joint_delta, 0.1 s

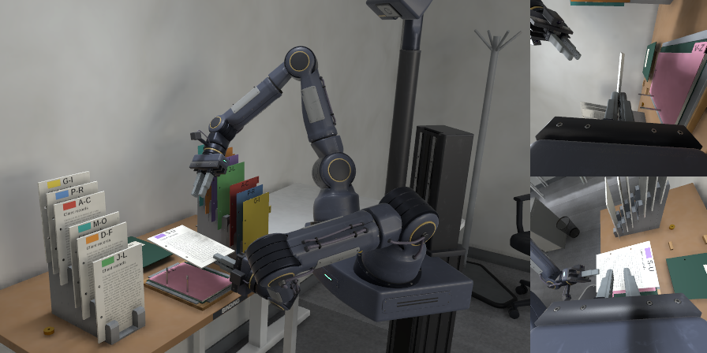R joints 7 13 -21 111 40 47 88, 454 -278 280, 42 52 -75, 60 -77 -19, 18. L joints 9 97 22 108 127 77 -136, 422 -148 122, 62 -77 14, 9 -11 -99, 3. Torso joints 577. Base. Camera 718 1175 746, -29 -92 -27, -95 29 4

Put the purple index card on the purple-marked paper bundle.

R491484516573526378420500 L474511508512585464464497 B500500500
